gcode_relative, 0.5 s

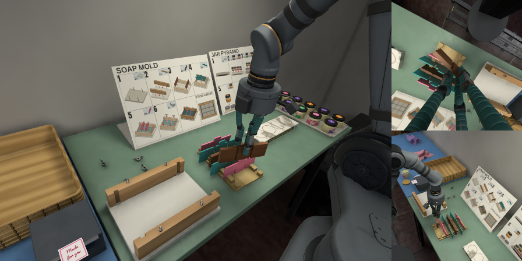R 374 -230 145, 0 -1 -100, -86 51 0, 16. Base. Camera 163 255 539, 52 -64 -57, -74 -67 8

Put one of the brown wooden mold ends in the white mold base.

G91 G1 X38.7 Y76.5 Z-0.3 A0.5 B0.0 C-39.7 S0.1
